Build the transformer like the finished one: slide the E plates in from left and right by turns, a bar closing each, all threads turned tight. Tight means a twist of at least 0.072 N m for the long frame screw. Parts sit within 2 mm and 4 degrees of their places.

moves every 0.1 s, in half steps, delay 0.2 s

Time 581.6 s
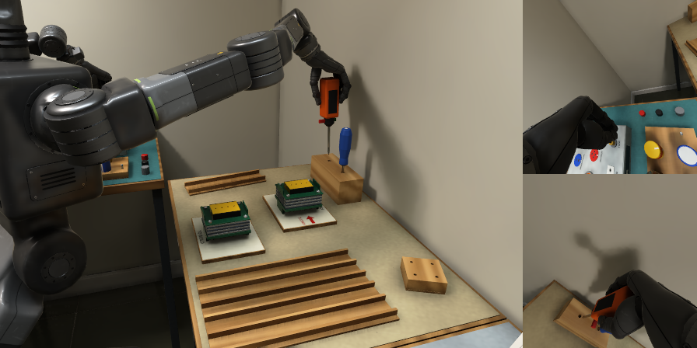C524 R546566527507599492595496532036t515521624i520571625m504572625r487572622l472568609e499528446 L375579557501600500435500424000t514459625i521449626m504448625r487449622l473447609e284545517

hold
R499494497
hold
hold
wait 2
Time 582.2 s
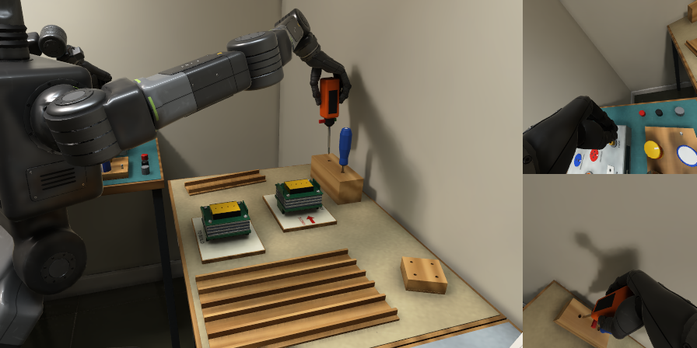C524 R546566527507599492595496532036t515521624i520571625m504572625r487572622l472568609e498528446 L375579557501600500435500424000t514459625i521449626m504448625r487449622l473447609e284545517

R500496496
hold
hold
hold
Rt499538485m500488496
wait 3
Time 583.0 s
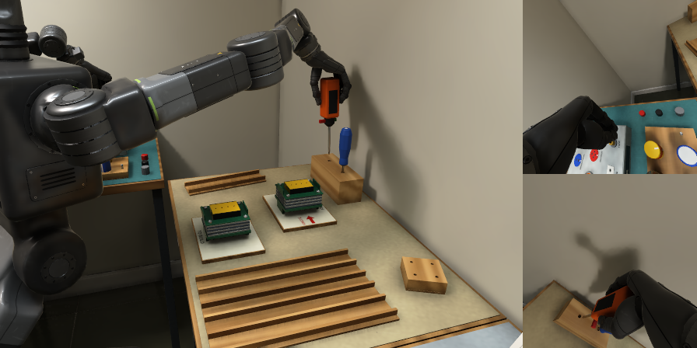C524 R546566527507599492595496532036t515521624i520571625m504572625r487572622l472568609e499528446 L375579558501600500435500424000t514459625i521449626m504448625r487449622l473447609e284545517

hold
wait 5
R507502493502502504500
R514510490507504507500
R516518489509504508500
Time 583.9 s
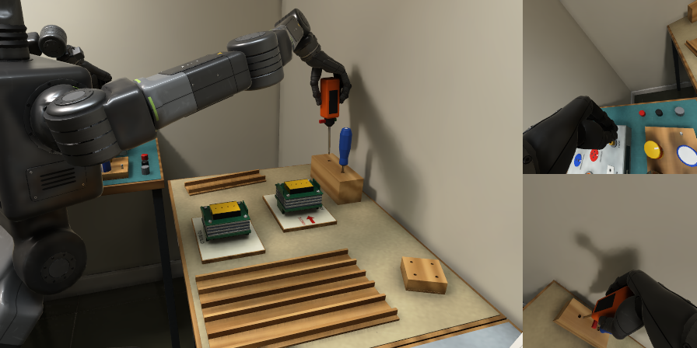C524 R546566527507599492595496532036t514521624i520571625m503572625r487573622l472568609e499528446 L375579558501600500435500424000t514459625i521449626m504448625r487449622l473447609e284545517

R514520490508504505500
R507524493505502503500
R503528495
R499546497t502539486i501479494r501493498
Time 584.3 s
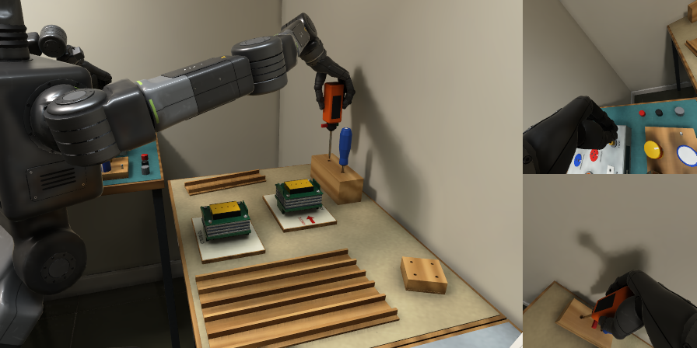C524 R549570526502600497596499529036t514521624i520571625m503572625r487573622l472568609e501530444 L375579557501600500435500424000t514459625i521449626m504448625r487449622l473447609e284545517

R499560497e507524497
R499562497
R500550496
R499528497
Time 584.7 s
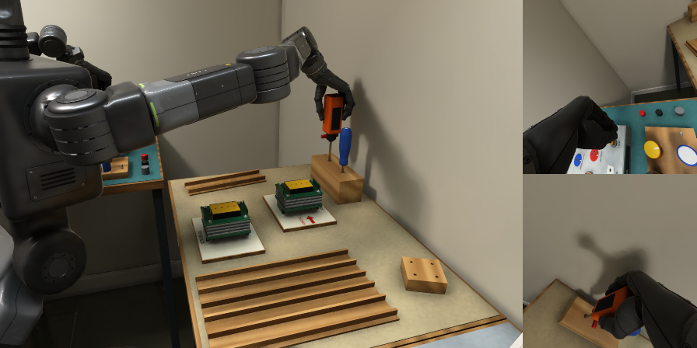C524 R549579526502600498596499529036t514521624i521571626m504572625r487573622l472568609e503534442 L375579558501600500435500424000t514459625i521449626m504448625r487449622l473447609e284545517

R500510496
hold
hold
hold
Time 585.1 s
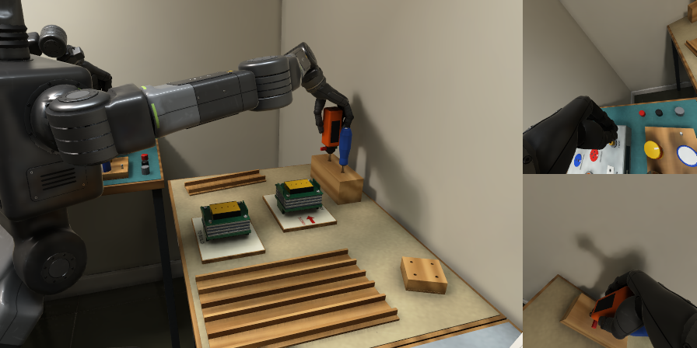C524 R549587526502600498596499529036t514520624i521571626m504572625r487573622l472568609e503537442 L375579558501600500435500424000t514459625i521449626m504448625r487449622l473447609e284545517

hold
R499496497t501529492i499485496m500492498r500495499
Rt500509498i500496499m500497499r500499500
Rt500499500i500501500m500501500r500501500l500501500
R499496497t500499500i500502500m500502500r500502500l500502500
Rt500499500i500502500m500502500r500502500l500503500
Rt500499500i500502500m500502500r500503500l500503500
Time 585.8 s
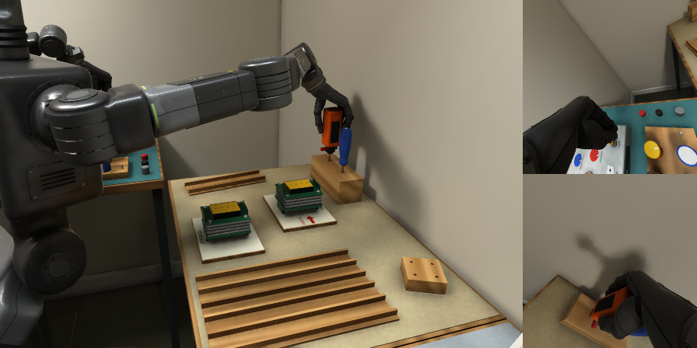C524 R549587525502600498596499529039t514519624i521572626m504573625r487574622l472568609e503537442 L375579558501600500435500424000t514459625i521449626m504448625r487449622l473447609e284545517

Rt500494500i500505500m500505500r500506500l500508500
Rt501491500i500510500m500510500r500510500l501512500
Rt501489500i500513500m500513500r500513500l500517500
Ri500509500m500509500r500508500
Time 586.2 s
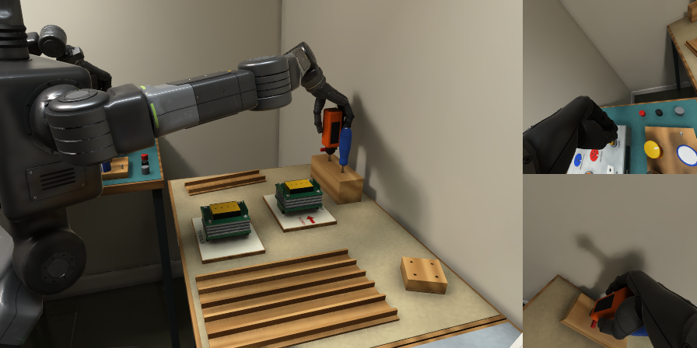C524 R549586525502600498596499529045t514516624i521575626m503576626r487577622l472573609e503537442 L375579557501600500435500424000t514459625i521449626m504448625r487449622l473447609e284545517

Rt500496500m501503500r500503500
Rt500499500
hold
Rt500501500
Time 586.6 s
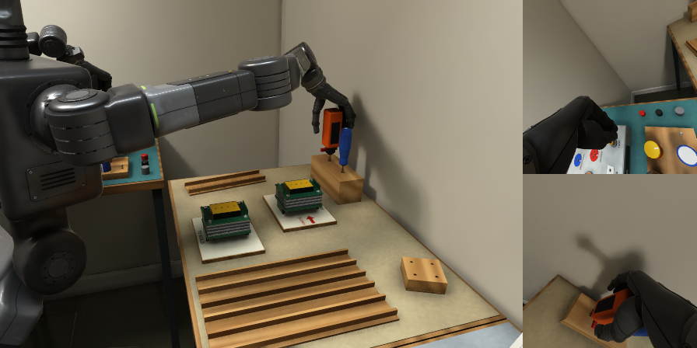C524 R549587525502600498596499529067t515506625i521587626m504588626r487589622l472589609e503537442 L375579557501600500435500424000t514459625i521449626m504448625r487449622l473447609e284545517

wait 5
R499478497
R499458497
R501430498
R499416497
R499404497
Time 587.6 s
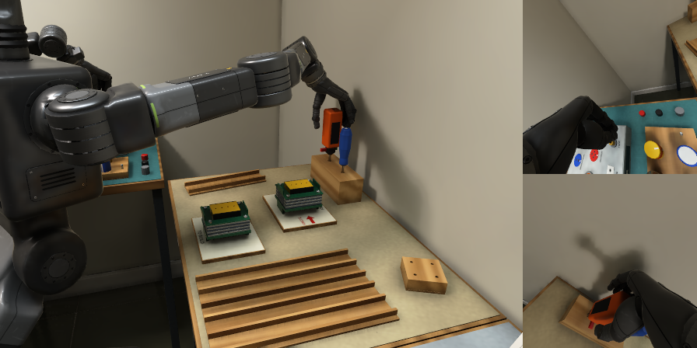C524 R549582525502600498596499529066t515506624i521587626m504587626r487588622l472589609e503536442 L375579558501600500435500424000t514459625i521449626m504448625r487449622l473447609e284545517

R499408497
R501424498
R502444497e484470511
R499470497
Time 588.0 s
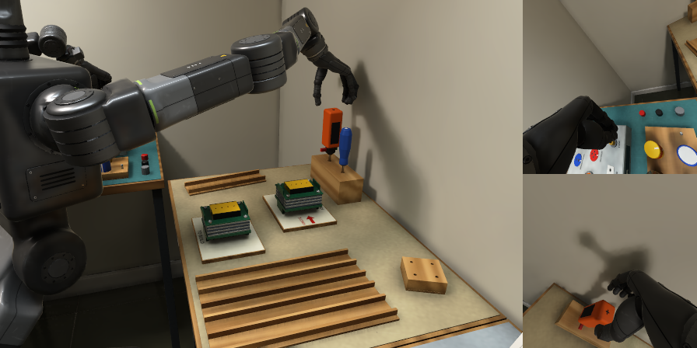C524 R549564526502600498596499529066t515506624i521587626m504587626r487588622l472589609e500529444 L374579558501600500435500424000t514459625i521449626m504448625r487449622l473447609e284545517

hold
hold
hold
hold
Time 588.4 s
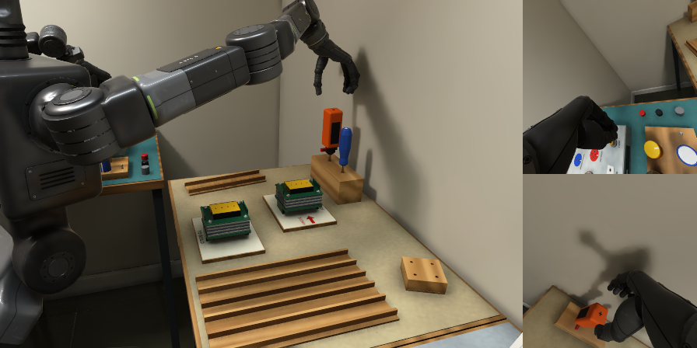C524 R549559525502600498596499529066t515506624i521587626m504587626r487588622l472589609e498525445 L375579557501600500435500424000t514459625i521449626m504448625r487449622l473447609e284545517

hold
hold
hold
hold
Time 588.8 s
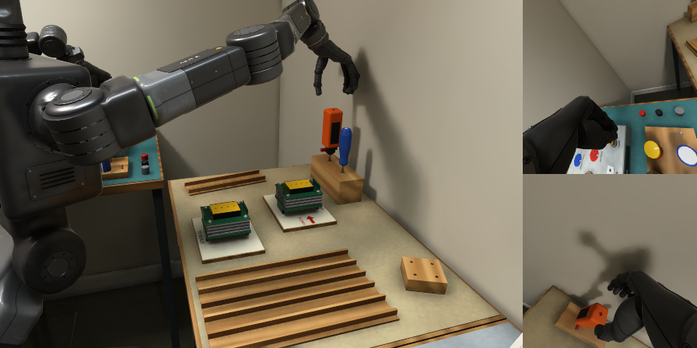C524 R549559526502600498596499529066t515506624i521587626m504587626r487588622l472589609e498525445 L375579557501600500435500424000t514459625i521449626m504448625r487449622l473447609e284545517

hold
hold
hold
hold
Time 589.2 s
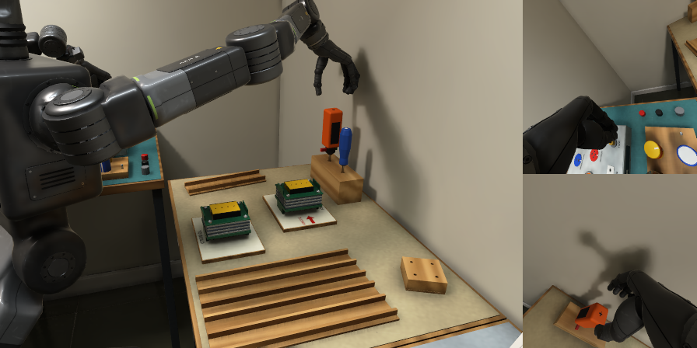C524 R549559526502600498596499529066t515506624i521587626m504587626r487588622l472589609e498525445 L375579557501600500435500424000t514459625i521449626m504448625r487449622l473447609e284545517

done
